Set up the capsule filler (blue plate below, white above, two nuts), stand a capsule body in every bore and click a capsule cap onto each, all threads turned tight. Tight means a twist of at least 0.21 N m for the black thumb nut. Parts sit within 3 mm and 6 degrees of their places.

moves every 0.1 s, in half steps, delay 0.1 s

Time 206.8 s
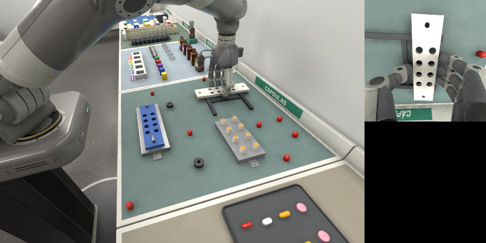C541 R534594409500600500483500598055t500459676i530538678m500537678r470537678e477499333

Rt500511498i500496499m500496499r500496499
Rt500515497i500492499m500492499r500492499
hold
Rt500513497i500492499m500492499r500492499
R500496500
R500478500
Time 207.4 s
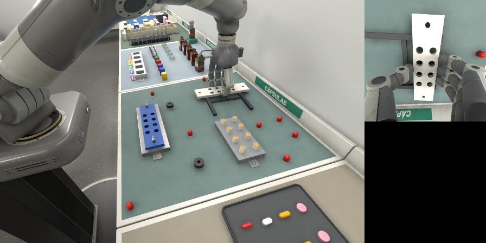C541 R534594409500600500483500598051t500462676i530536678m500536678r470537678e477499332

R497456498
R479440484498512499500
R459438471500526500500
R436460455500540500500e452448449
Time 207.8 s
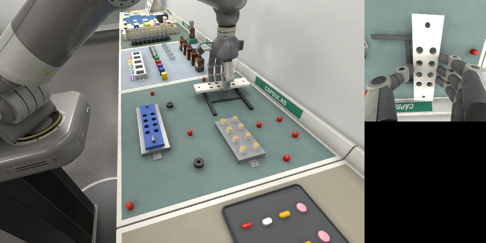C541 R532586408500600500487500599051t500462676i530536678m500536678r470536678e474493331

R422486441500550500500e447450438
R417498437500552500500e438450442
R414500438501554503500e432450450
R414500438501554503500e428450457
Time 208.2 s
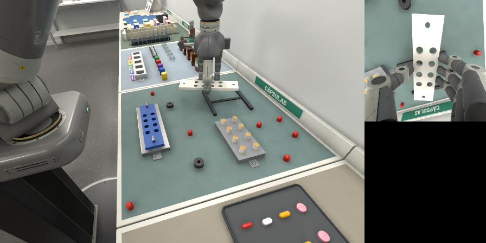C541 R516580396501600500522500598051t500462676i530536678m500536678r470536678e461481319

R415500436499554502500e422450462
R414500438499554502500
R416498439501552503500
R427498447501546503500
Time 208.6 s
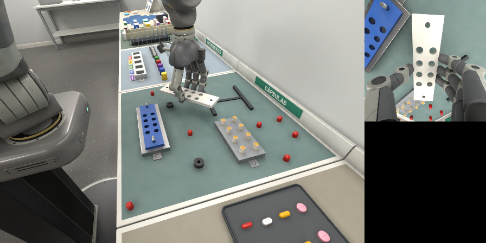C541 R497581382501600500560499580051t500462676i530536678m500536678r470536678e443469311

R437498453501540503500e417462502
R442498457499538502500e422470501
R442500457499538502500e440490475
R441500456501538503500e454508446
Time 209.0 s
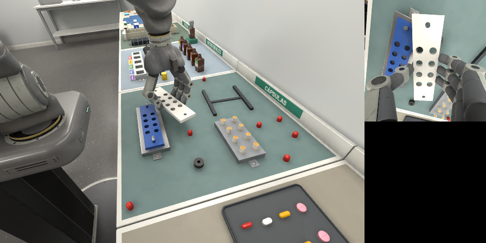C541 R482581371501600500583499556051t500462676i530536678m500536678r470536678e423461309

R444502458501536503500e462518434
R453508466500530500500e472518445
R466510475499520502500e478510468
R484506487499510502500
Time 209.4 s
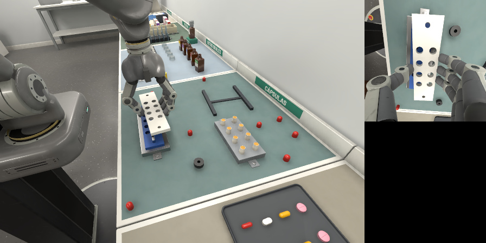C541 R471581363501600500594499534051t500462676i530536678m500536678r470536678e413463297

hold
hold
hold
R498500499
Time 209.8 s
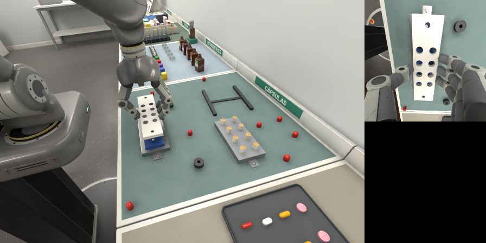C541 R467582360500600500596500527051t500462676i530536678m500536678r470536678e412464296

R498502499
R498506499
R498508499
R500510500
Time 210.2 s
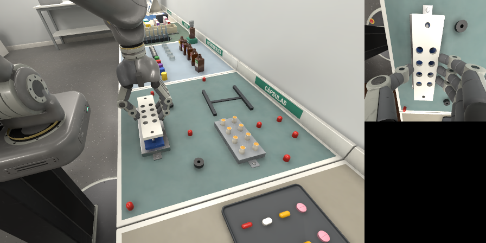C541 R467583360500600500596500527051t500462676i530536678m500536678r470536678e412464296

R500510500
R500510500
R500508500
R500508500
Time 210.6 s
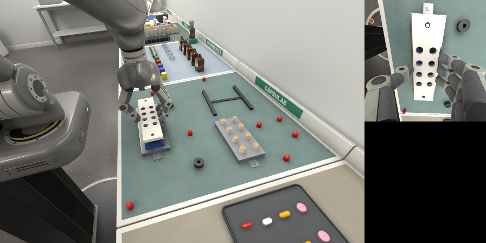C541 R467586360500600500596500527051t500462676i530536678m500536678r470536678e413463297

R500510500
R500510500
R500510500
R500510500
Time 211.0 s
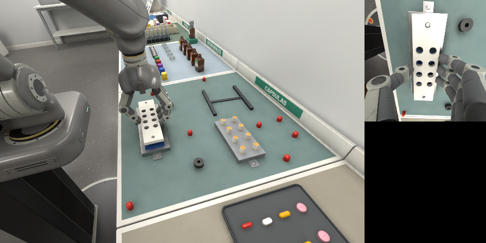C541 R467588360500600500596500527051t500462676i530536678m500536678r470536678e414463298

R500510500
R500508500
hold
hold
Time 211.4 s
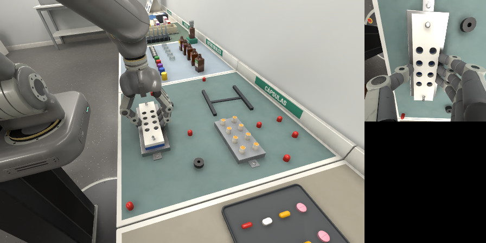C541 R467590360500600500596500527051t500462676i530536678m500536678r470536678e416463299

hold
Rt500508498i500496499m500495499r500496499
R500498500t500501500i500499500m500499500r500499500
R500496500t500499500i500501500m500501500r500501500
R500496500t500498500i500503500m500503500r500503500
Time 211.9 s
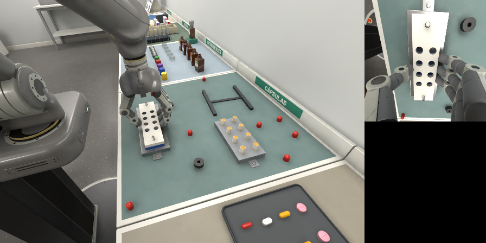C541 R467590360500600500596500527053t500461676i530537678m500537678r470537678e416463299

R500494500t500497500i500504500m500504500r500504500
R500490500t500494500i500506500m500506500r500506500
R500478500t500492500i500507500m500507500r500507500
R500466500t500494500
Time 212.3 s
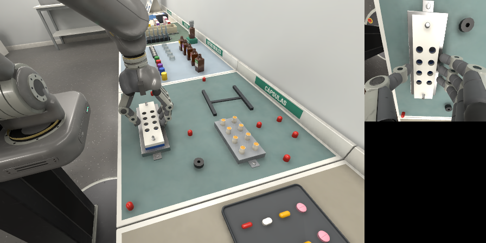C541 R467589360500600500596500527059t500458676i530540678m500540678r470541678e415463298

R500460500
R500464500
R500478500
hold
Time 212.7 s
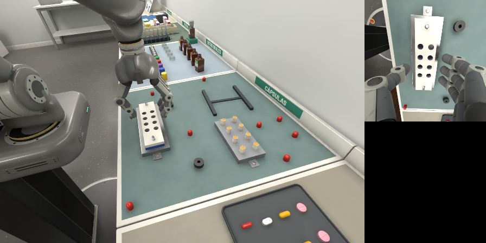C541 R467581360500600500596500527070t500453676i530545678m500545678r470546678e410464295

hold
hold
Rt500499500i500501500m500501500r500501500
Rt500493503i500511501m500507502r500511501
Rt500478504i500532501m500521503r500532501
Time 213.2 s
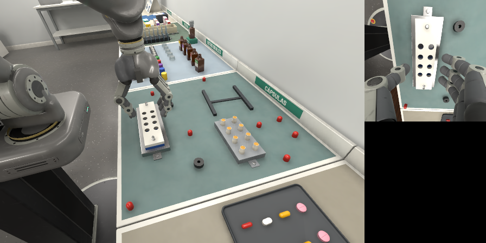C541 R467580360500600500596500527070t500452676i530546678m500546678r470546678e410464294

Rt500465503i500553495m500535502r500553495
Rt500464498i500558485m500536498r500558485
Rt500475496i500543482m500525496r500542482
Rt500485496i500522487m500512497r500519488
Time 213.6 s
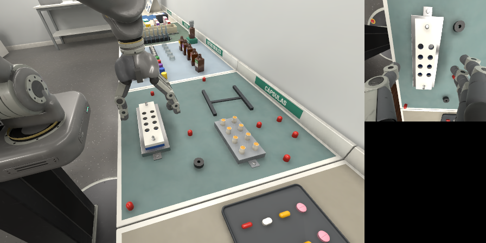C541 R467580360500600500596500527134t500421680i530597675m500579681r470597675e410464294

Ri500513490r500514489
Rt500496499i500508493
Rt500503499m500495500
R503498507500494500500t500512500m500487500
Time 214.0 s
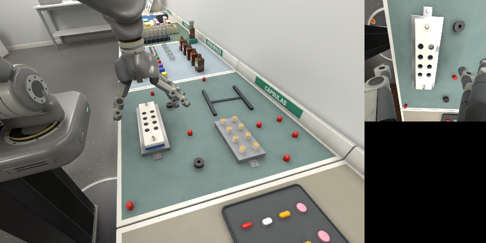C541 R467580360500600500596500527152t500407676i530622659m500591678r470622659e410464294

R506496513500484500500m500488500
R509496518500474500500t500510499m500489499
R512498525500468500500t500508500m500489500
R513498528500466500500t500507500m500488500
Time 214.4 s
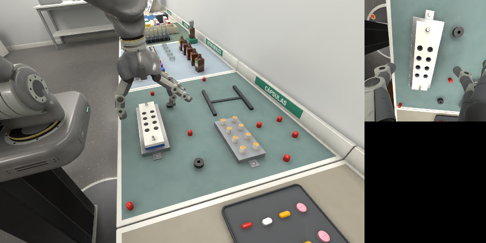C541 R468579363500600500593500538134t500419676i530624657m500577678r470624657e413464295

R513500531500462500500t500507500m500488500
R513500531500460500500t500507499m500488500
R516500530500462500500t500507499m500488500
R516500530500462500500t500508499m500488500
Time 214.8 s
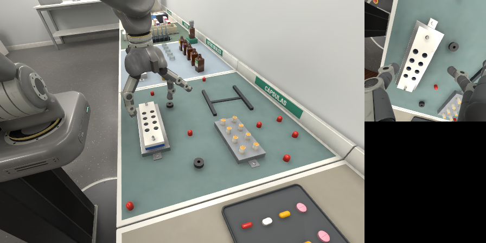C541 R471579368500600499580500560114t500426676i530624657m500564678r470624657e421465298

R513500531500460500500t500509500m500488500
R513498531501462498500t500509500m500488500
R513500531501462498500t500510500m500488500
R516500530500462500500t500510500m500495500
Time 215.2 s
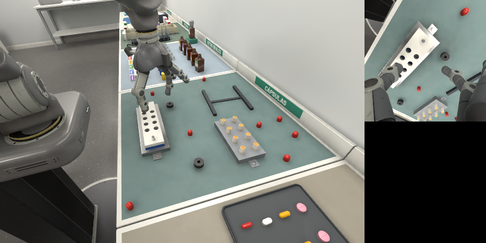C541 R475579376500600499555501583088t500437676i530624657m500548678r470624657e429467300

R515500532502462501500t500510500m500495500
R513500531500460500500t500510500
R514502529500460500500t500512500
R515508532501462498500t500507500m500499500
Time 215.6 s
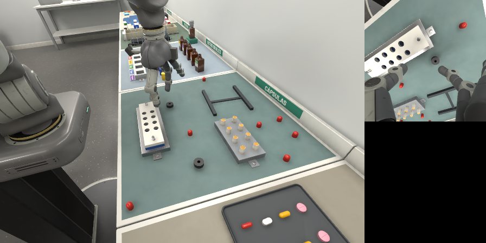C541 R478579383500600499527501596070t500447676i530624657m500541678r470624657e437469303

R514518529501464498500t500503500i500499501m500493499r500499501
R509528523500472500500t500503500i500501500m500499500r500501500e541522511
R507538514500482500500t500504500i500500501m500496500r500499500
R503534507t500510499i500495504m500490498r500496503
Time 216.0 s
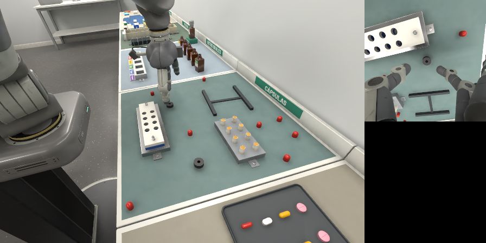C541 R481582389500600500502500600060t500454676i530624657m500537678r470624657e446474306

R499524502501498498500t500501500i500499500m500501500r500500499
R498512499t500501500i500502498m500505500r500505496
Rr500505496
Rr500505496
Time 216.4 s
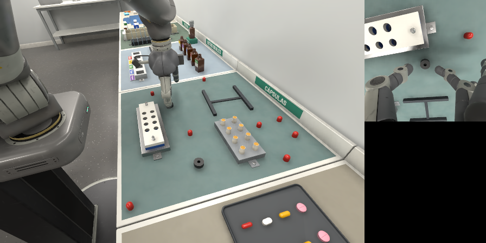C541 R481589390500600500496500600053t500459676i530623658m500535677r470619662e450476308

Rr500504496
R500500500t500504500m500496500r500503497
R502510501t500512500m500489500
R502520501
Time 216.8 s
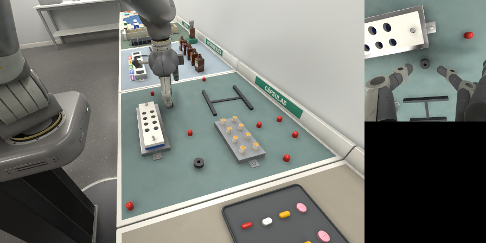C541 R481589390500600500496500600054t500460676i530625656m500537678r470622660e450476308

R500522500t500512500m500489500
R500520500t500512500m500489500
R500518500t500503499i500499501m500497499r500502498
R500512500t500502500m500499500r500503497
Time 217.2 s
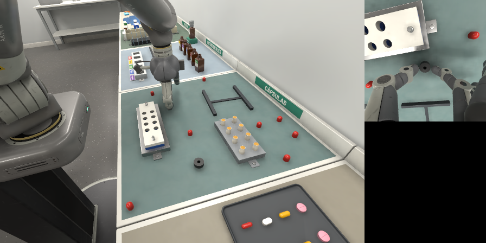C541 R481594390500600500496500600029t500472676i530625656m500525678r470622660e452477309

Rt500501500m500499500
Rt500506498i500496503m500491498r500501499
R500500500t500510497i500493506m500485495r500497502
Rt500501500i500501499m500499500r500504496
